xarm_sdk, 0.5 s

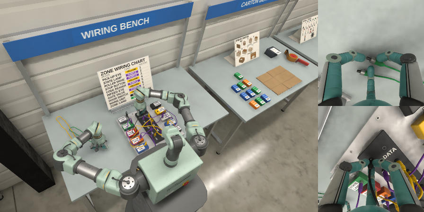R 579 -147 72, 0 1 -100, -97 -23 0, 8, tips 0 -13 146, 9 7 145, -9 6 146. L 492 219 12, 0 0 -100, -2 100 0, 29, tips 0 23 132, 20 -11 132, -19 -11 133. Base. Camera -242 334 1332, 49 -40 -77, -54 -84 9
right.set_servo_cartesian([579.2, -146.8, 71.6, -179.8, 0.3, -76.9])
right.set_gripper_position(47)
right.move_thumb(0.0, -13.0, 145.8)
right.move_index(9.3, 6.6, 145.2)
right.move_middle(-9.5, 6.5, 145.6)
left.set_servo_cartesian([492.1, 218.6, 12.0, -180.0, -0.2, -178.7])
left.set_gripper_position(175)
left.move_thumb(0.0, 22.8, 132.4)
left.move_index(19.6, -11.3, 132.4)
left.move_middle(-19.4, -11.4, 132.5)
base.move(0.0, 0.0, 0.0)

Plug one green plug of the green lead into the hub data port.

right.set_servo_cartesian([579.0, -146.9, 64.4, -180.1, 0.3, -76.8])
right.set_gripper_position(0)
right.move_thumb(0.0, 3.7, 137.0)
right.move_index(-9.4, -5.6, 132.7)
right.move_middle(10.5, -6.5, 131.7)
left.set_servo_cartesian([493.2, 217.0, 2.5, -180.0, -0.3, -178.7])
left.set_gripper_position(179)
left.move_thumb(0.0, 22.9, 132.4)
left.move_index(20.4, -11.5, 132.8)
left.move_middle(-19.6, -11.5, 132.7)
base.move(0.1, 0.1, 0.0)
